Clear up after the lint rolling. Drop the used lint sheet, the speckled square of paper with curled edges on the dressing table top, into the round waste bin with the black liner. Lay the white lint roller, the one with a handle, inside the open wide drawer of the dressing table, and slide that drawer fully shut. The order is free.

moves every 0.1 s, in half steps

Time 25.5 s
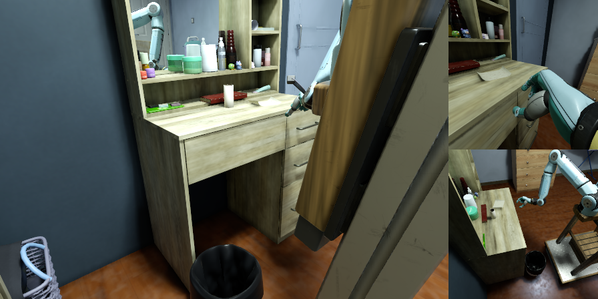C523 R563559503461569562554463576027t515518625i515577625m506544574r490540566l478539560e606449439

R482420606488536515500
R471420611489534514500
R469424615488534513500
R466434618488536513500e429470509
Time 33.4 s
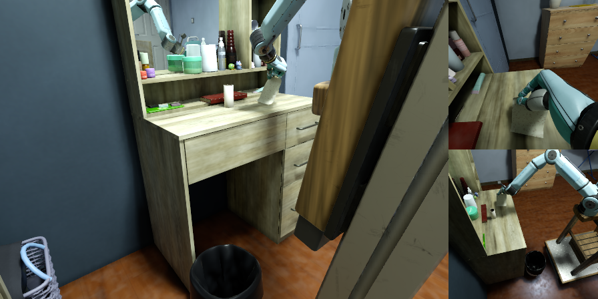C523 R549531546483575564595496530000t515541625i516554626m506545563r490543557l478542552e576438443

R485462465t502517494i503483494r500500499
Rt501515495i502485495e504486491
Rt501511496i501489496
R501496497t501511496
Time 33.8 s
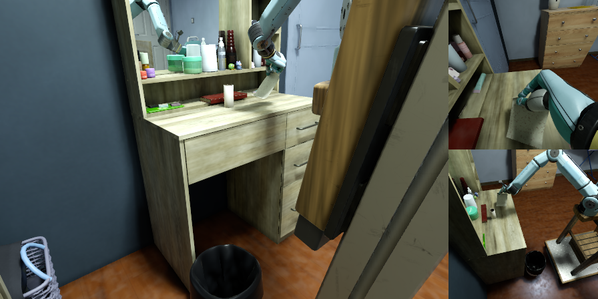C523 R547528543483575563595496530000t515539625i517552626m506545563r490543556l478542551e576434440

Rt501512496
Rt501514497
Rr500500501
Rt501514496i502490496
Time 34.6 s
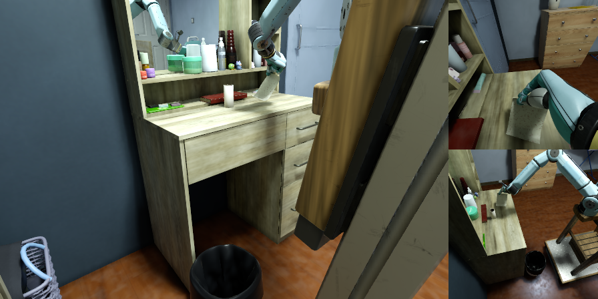C523 R547528543483575563595496530000t514541626i516552626m506545563r490543557l478541551e577434440

hold
hold
hold
hold
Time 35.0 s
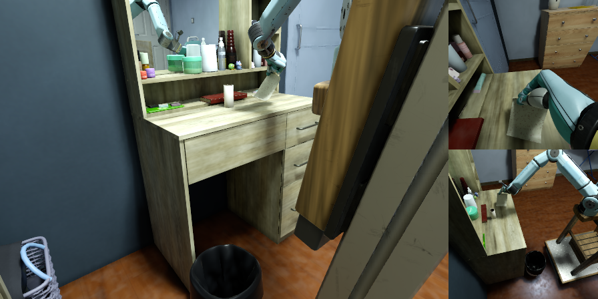C523 R547528543483575563595496530000t514541626i516552626m506545563r490543557l478541551e577434440

hold
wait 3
Re487494497
Re475486495
Re462480492
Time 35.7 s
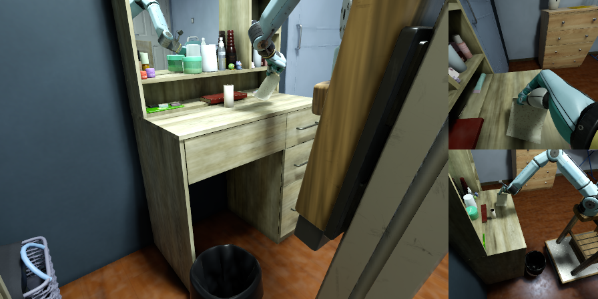C523 R548528543483575563595496530000t514541626i516552626m506545563r490543557l478541551e575433440

R495496491500498500500
R493494477500492500500e483476484
R484494455500484500500
R474492428500474500500
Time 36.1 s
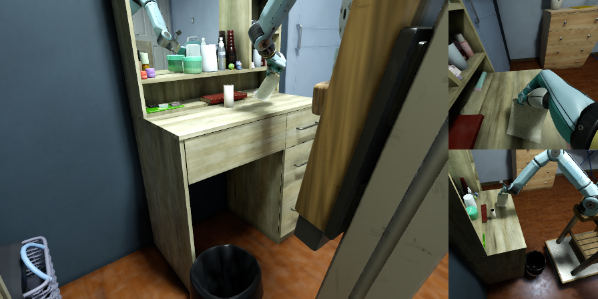C523 R547528541481575563594497533000t514541626i516552626m506545563r490543557l478541551e571429437

R465490405500464500500
R462490389500458500500
R458490382500454500500e534444447
R457490380500454500500t502515495e536450448
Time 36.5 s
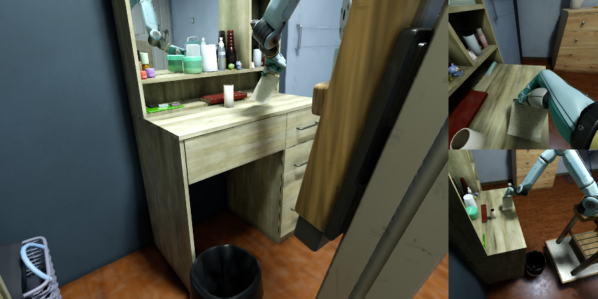C523 R539527522467575557584496555000t514541626i516552626m506545563r490543557l478541551e575419429

R454490380498454501500t503517495i503485494r499500499e537456450
R454492380498454501500t503519494i503483493
R455494381500452500500t503521493i503481492
R454500384500452500500t502522492i502479491
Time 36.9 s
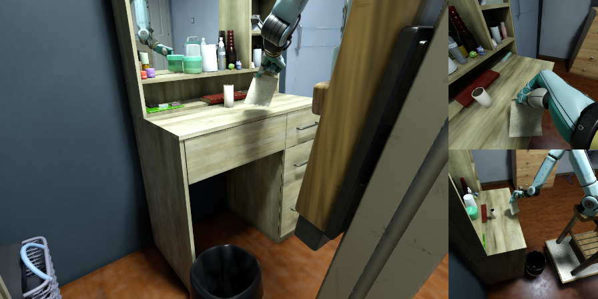C523 R532526504454576547568496573000t515542626i519552626m506545563r490543556l478541551e581412421

R454510387500452500500t502524491i501478490
R452520388498452501500i503478490e543508492
R452534392499454503500
R451546395499454503500
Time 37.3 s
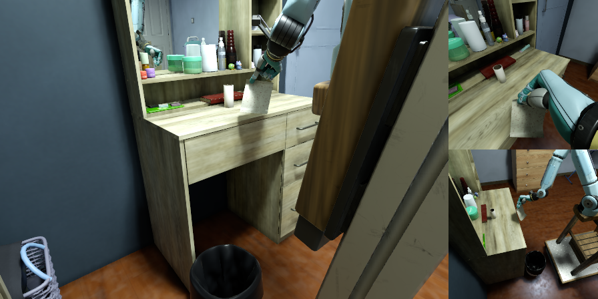C523 R523529482442576530542496591000t513543626i517552626m506545563r489542556l478541551e587412418

R449560400501454502500
R450574406500456500500
R453588416500458500500t504521492i503479491r500501499
R456596426500460500500t503516495i502485494m500500499
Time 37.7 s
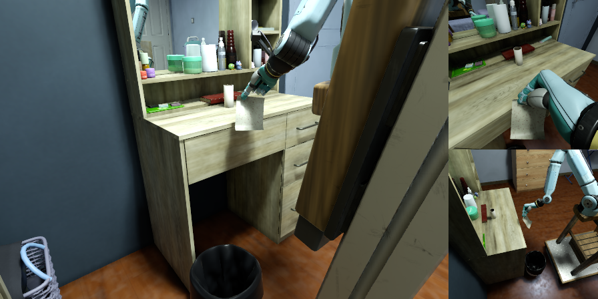C523 R515539467436576516520496598000t513543625i517552626m506545563r489543556l478541551e593424428

R457604434500464500500t503513496i501487495e520628584
R459610442500468500500e512636581
R462616448498470501500m500500501r500500501
R462618452500472500500
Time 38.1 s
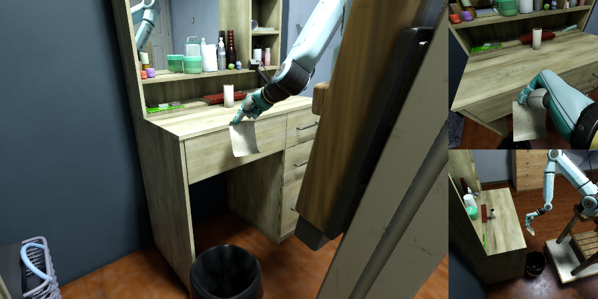C523 R506560454434576500497497600000t512542625i516552626m506545563r490543556l478542551e595446443

R463620454500472500500
R463618454500472500500
R466618455500472500500
R466618455500472500500
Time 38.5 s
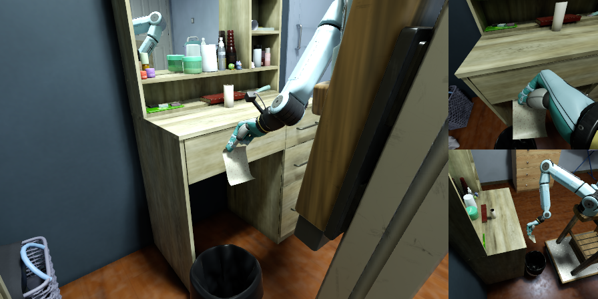C523 R500581446435575489480497598000t512542625i516552626m506545563r490543557l478542551e592470452

R463620454500472500500
R463618454500472500500t504514496
R463618454500472500500t504513496
R464618456500474500500t505515495i503485494e469618505
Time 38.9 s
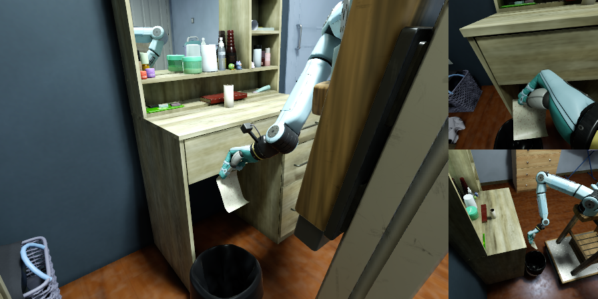C523 R495599439437575480466497594000t511543625i516552626m506545563r490543557l478542551e586491455

R464618456500474500500t504513496i502487495r500500499e468616498
R467618456500478500500t504515496i502486495
R469616457502480499500t504517495i502484494m500500499
R473610460502486499500t505519494i503482493
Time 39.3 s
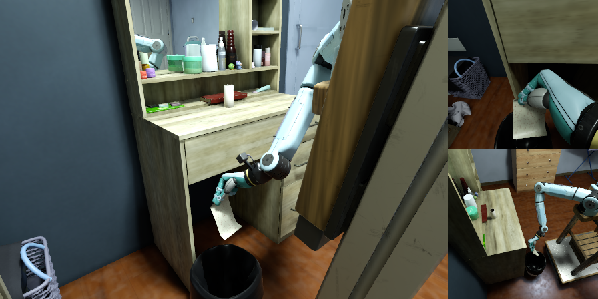C523 R488623430441575470451497587000t511542625i517551626m506545563r490543556l478541551e581511454

R476602461500490500500t505521493i503481492
R479598463500494500500t505523492i503480491
R484588468t504521493i501482492
R487570475t504519494i501483493
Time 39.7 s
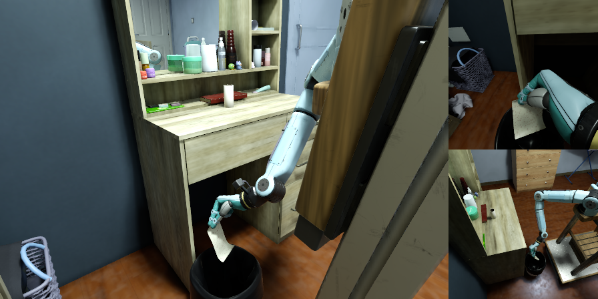C523 R484641424443575467446497584000t512543625i518551626m506545563r490543556l478541551e575528451

R492546484t505517495i502485494
R495524491t504515496i501487495
Rt503513496i498490496
hold
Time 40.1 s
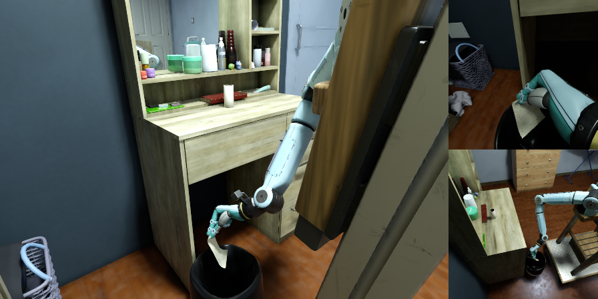C523 R483647422443575467446496584000t511543625i519549625m506545563r490543556l478541551e573534448

Rm501499500
hold
Rm500500501
hold
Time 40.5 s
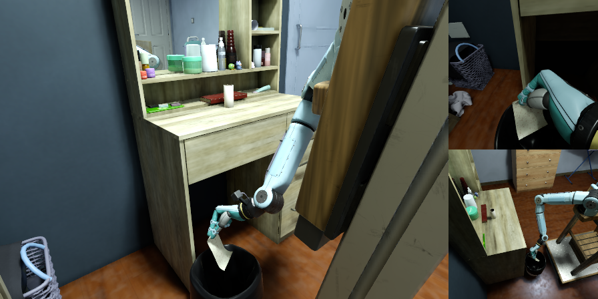C523 R483647422443575467446496584000t509542625i517549625m507545563r490543556l478541551e573534448

hold
hold
hold
hold
